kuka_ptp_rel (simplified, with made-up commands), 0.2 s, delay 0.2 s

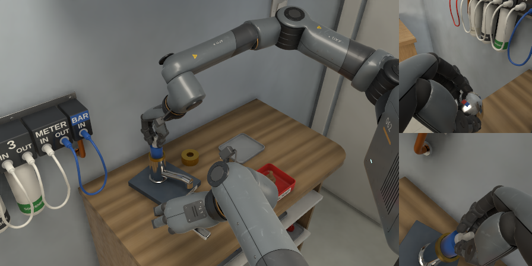R joints 95 54 -92 80 -110 73 -96, 667 -157 163, 0 1 -100, 84 -54 -1, 12, tips 16 34 123, 25 62 125, 6 63 125, -13 56 121. L joints 64 74 -58 123 -132 65 -63, 558 97 183, 30 -50 -81, -85 -53 1, 32, tips 17 -22 123, 26 -71 124, 6 -70 125, -14 -43 57. Torso joints 592. Base. Camera 435 595 796, 11 -78 -61, -99 -16 2

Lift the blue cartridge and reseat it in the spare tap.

R: PTP_REL {A1 0.34, A2 0.21, A3 0.26, A4 -0.24, A5 0.40, A6 0.34, A7 -0.65}
R: GRIP(0.0)
L: PTP_REL {A1 0.02, A2 -0.13, A3 -0.05, A4 -0.18, A5 0.00, A6 -0.01, A7 -0.08}
L: GRIP(17.3)
